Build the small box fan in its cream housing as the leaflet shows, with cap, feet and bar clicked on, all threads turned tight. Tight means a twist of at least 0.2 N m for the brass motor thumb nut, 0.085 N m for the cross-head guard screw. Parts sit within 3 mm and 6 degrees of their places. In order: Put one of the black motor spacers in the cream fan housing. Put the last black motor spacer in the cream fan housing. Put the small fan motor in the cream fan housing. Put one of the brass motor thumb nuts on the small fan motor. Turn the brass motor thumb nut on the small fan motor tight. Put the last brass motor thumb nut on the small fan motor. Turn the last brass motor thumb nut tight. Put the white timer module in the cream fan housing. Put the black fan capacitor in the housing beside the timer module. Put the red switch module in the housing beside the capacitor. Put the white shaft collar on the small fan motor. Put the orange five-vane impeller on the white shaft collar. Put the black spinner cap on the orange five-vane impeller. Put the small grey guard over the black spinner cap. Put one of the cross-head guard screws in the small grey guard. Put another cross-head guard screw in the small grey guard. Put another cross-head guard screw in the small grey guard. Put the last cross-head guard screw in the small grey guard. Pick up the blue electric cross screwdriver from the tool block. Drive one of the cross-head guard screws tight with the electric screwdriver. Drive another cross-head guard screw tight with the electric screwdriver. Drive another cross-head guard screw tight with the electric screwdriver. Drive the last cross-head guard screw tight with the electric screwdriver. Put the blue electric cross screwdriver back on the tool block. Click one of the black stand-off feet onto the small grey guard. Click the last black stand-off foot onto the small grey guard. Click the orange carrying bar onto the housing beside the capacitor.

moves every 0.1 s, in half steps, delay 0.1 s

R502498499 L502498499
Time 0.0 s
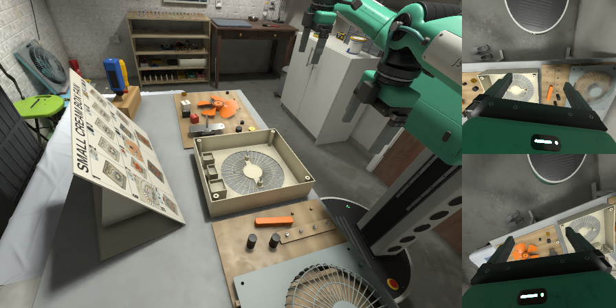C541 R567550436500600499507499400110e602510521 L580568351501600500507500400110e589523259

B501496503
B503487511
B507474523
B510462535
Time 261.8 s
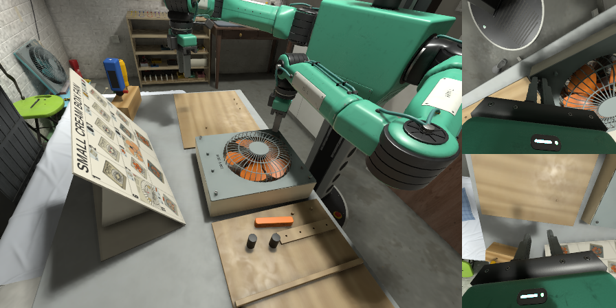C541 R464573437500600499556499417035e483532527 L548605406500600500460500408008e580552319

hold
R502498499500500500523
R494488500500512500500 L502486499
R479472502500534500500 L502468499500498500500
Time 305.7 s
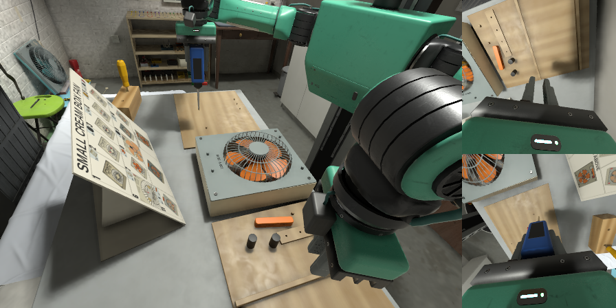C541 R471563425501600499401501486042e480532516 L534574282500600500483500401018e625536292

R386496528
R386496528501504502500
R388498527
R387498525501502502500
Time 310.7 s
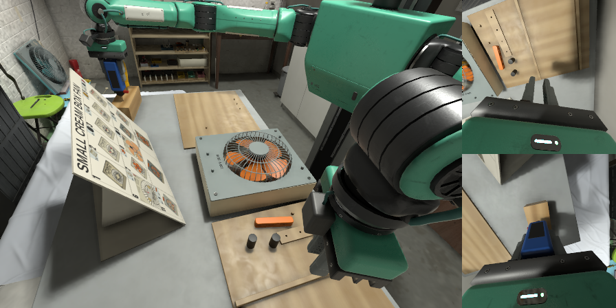C541 R400586442501600499400501492042e476539497 L534574282500600500483500401018e625536292

R503498501500500500516
hold
hold
hold
R504494500 L500498504500500500516
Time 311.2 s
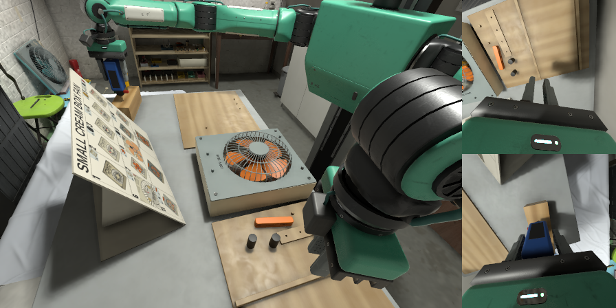C541 R400586442501600499400501492058e476539497 L534574282500600500483500401018e625536292

R504480500 L491500521
R503464501 L482502542
R501454502 L471512567
R503452503 L461524582
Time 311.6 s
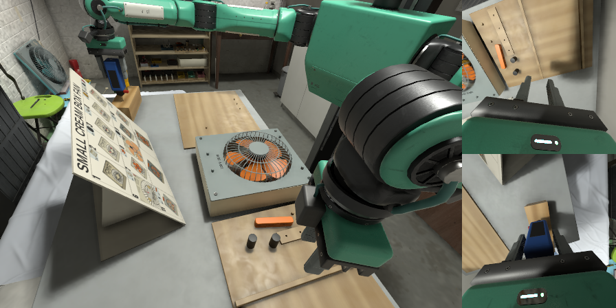C541 R400581442501600499400501492058e476536496 L531574287501600500483500401034e622537293

R503450501 L458544585
R501452502 L464562577e460528514
R503450501 L472582560e470534512
R507450502501498502500 L480594547501500502500e478544511
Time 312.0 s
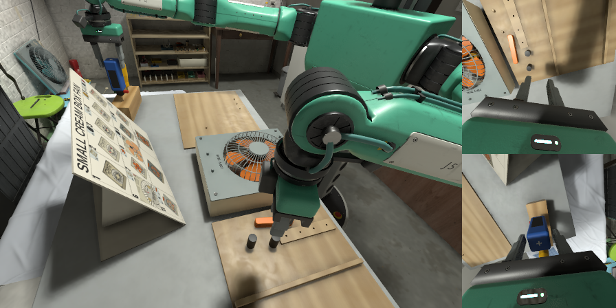C541 R400571442501600498400501492058e476531495 L523585304501600500483500401034e615542295

R522458502501488502500 L488598530e480548510
R540464503500472500500 L493594520e488544509
R572478508500450500500 L497572510
R599486510500434500500e509504582 L500548504
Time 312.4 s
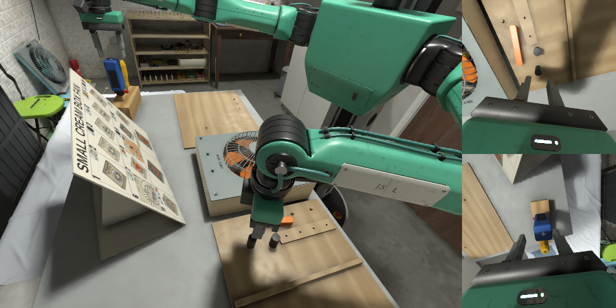C541 R405563442500600499402500479058e477530503 L520605310500600500483501401034e613551297

R617492512499424498500 L503524501
R620494510499420498500
R620496509499420498500
R618498509501420497500
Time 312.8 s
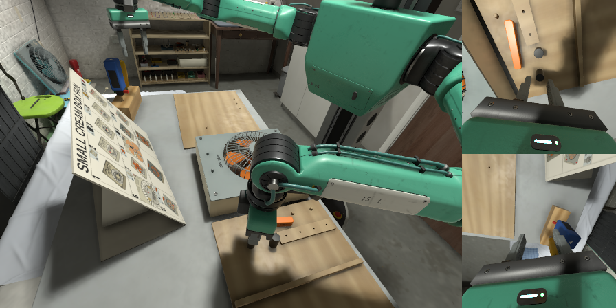C541 R428562445499600499427499431058e481532521 L520610310500600500483500401034e613553297

R618498509501420497500
R618500509499420498500
R618500511499422498500
R618502511501422497500
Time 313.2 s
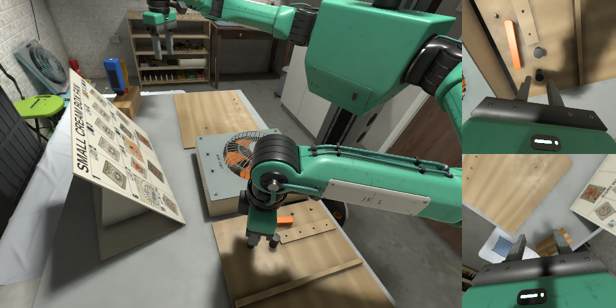C541 R452562447499600499476499403058e485533532 L520610310500600501483501401034e613553297

R618508509501420497500e514502531
R615514508499420498500e514504529
R609524509499422498500e512508525
R598532508501428497500e508508516
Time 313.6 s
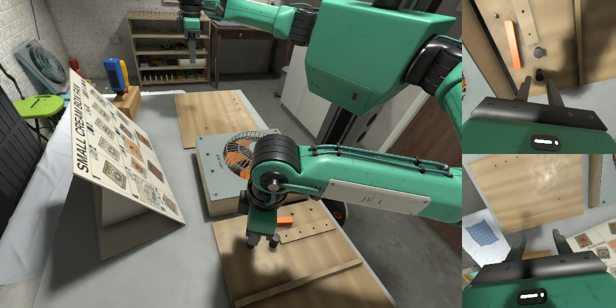C541 R475564448499600499531499405058e489534539 L520610310500600501483501401034e613552297

R569538507501444497500
R539534502499462498500
R515520500500480500500
R506508500
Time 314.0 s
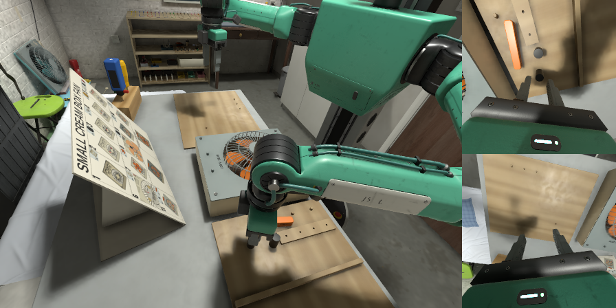C541 R487572449500600499563500422058e490536541 L520610310500600501483501401034e613552297

hold
hold
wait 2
R501498502
L504498499
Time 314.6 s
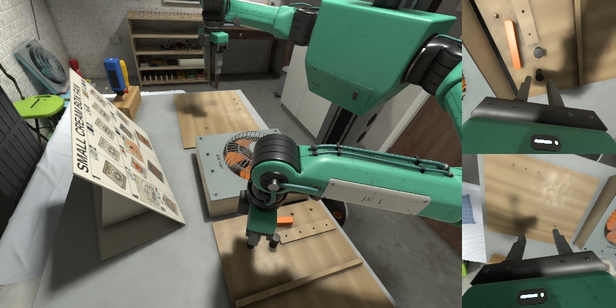C541 R487572449500600499564500423058e490536541 L520610310500600501483501401034e613552297

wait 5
R502498499
hold
hold
hold
L502512499
L502526499
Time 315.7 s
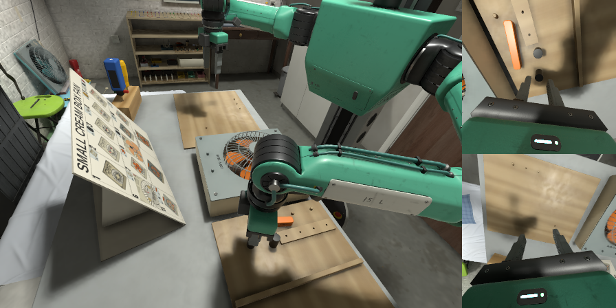C541 R487572449500600499564500423058e490536541 L520610310500600500483500401034e613553297

L502534499
L503534501
L501530502
R503498501 L503526501
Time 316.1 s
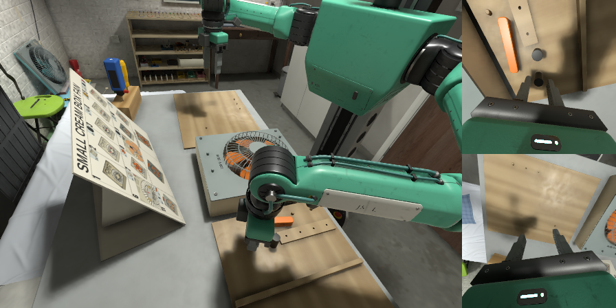C541 R487572449500600499564500423058e490536541 L520617310500600501483501401034e613556298

hold
hold
L500498500
L501498502500500500466
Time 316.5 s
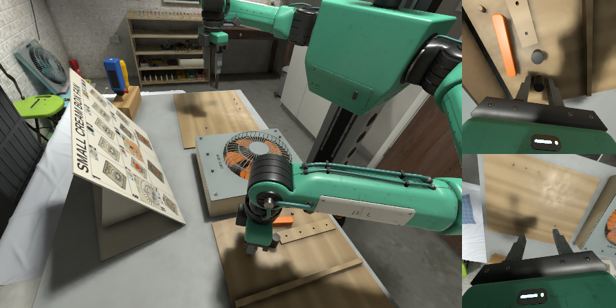C541 R487572449500600499564500423058e490536541 L520620310500600501483501401034e613557298

hold
L503498501
hold
hold
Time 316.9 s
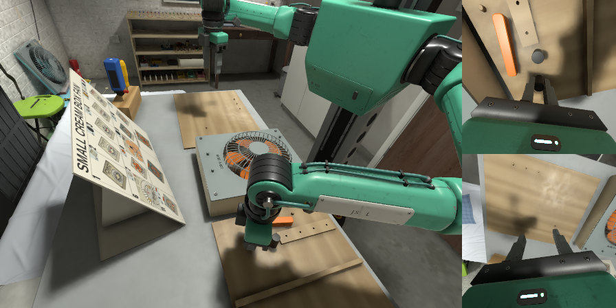C541 R487572450500600499564500423058e490536541 L520620310500600501483501401018e613557298

hold
L502480499
L502460499
L503434503
L506416510e498464494
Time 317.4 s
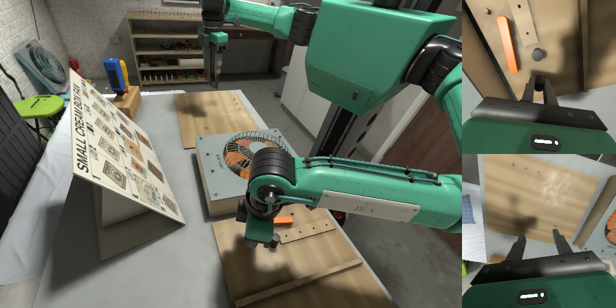C541 R487572449500600499564500423058e490536541 L520612310500600501483501401018e613554297

L511404522e500456494
L514402535e502458495
L520416557e497464497
Re498500494 L528432577
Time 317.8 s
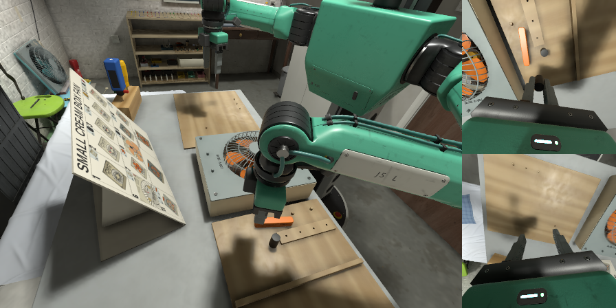C541 R487572450500600499564500423058e490537541 L523593317500600500483500401018e614546296

L534460592502500499500
L533476601
L537496604
L535496604
